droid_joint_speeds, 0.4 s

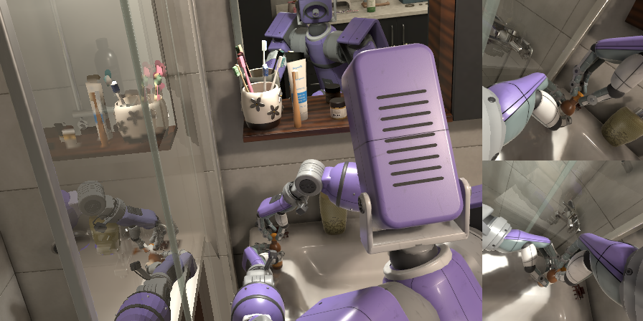R joints 87 45 -53 84 58 -61 3, 651 -240 105, 11 -9 -99, 90 44 6, 9, tips 15 36 124, 21 57 124, 4 64 126, -12 55 122. L joints 81 -9 -67 38 -137 1 -102, 657 -239 53, 12 -94 -33, -99 -10 -6, 25, tips 15 -25 124, 21 -66 125, 4 -65 125, -12 -61 122. Torso joints 416. Camera -292 635 938, 69 -58 -42, -68 -72 -12

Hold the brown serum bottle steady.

[-0.01, 0.00, 0.00, -0.01, 0.00, 0.01, 0.00, 1.00, 0.000, 0.000, 0.000, 0.000, 0.000, 0.000, 0.000, 0.000, 0.000, 0.000, 0.000, 0.000, 0.00, 0.00, -0.01, -0.01, 0.00, 0.00, 0.00, 0.89, 0.000, 0.000, 0.000, 0.000, 0.000, 0.000, 0.000, 0.000, 0.000, 0.000, 0.000, 0.000, 0.000]
